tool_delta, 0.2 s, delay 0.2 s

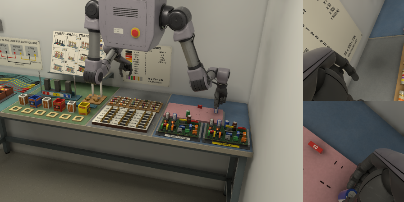R 439 812 1674, -14 84 -53, 20 55 81, 17, tips 15 22 126, 21 53 121, 5 55 121, -12 43 56, -28 40 51. L -154 690 1891, 0 100 -1, -83 -1 -56, 22, tips 15 -21 124, 23 -72 125, 5 -44 74, -11 -40 66, -27 -38 59. Base. Camera 844, 1 42 91, 100 -3 0

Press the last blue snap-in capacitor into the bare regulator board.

R499515477498500500485t506555472i499491496m500488493r500500500l500499501 L500500500500500500501t500501500i499501500m500500500r500500500l500500500
